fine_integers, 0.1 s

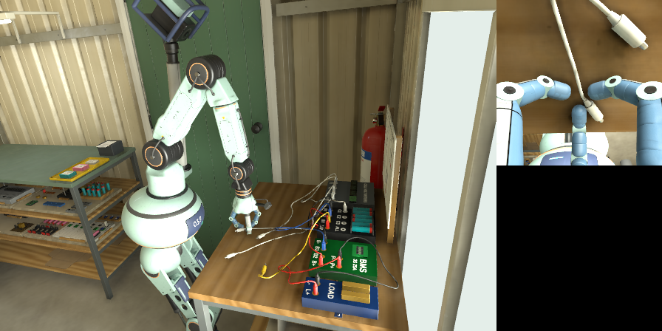R 307 -30 -1, -1 0 -100, -52 -86 1, 24, tips 0 -20 133, 17 10 132, -17 10 133. Base. Camera 714 -1020 711, -33 86 -39, 94 32 -9
30718,-3048,-54,30213,-8430,-174,2354,0,-1962,13259,1739,962,13217,-1720,983,13278,0,0,0

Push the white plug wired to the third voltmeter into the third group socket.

30721,-3053,-32,30219,-8422,-144,2091,0,-1713,13272,1545,862,13264,-1468,828,13287,18,4,0
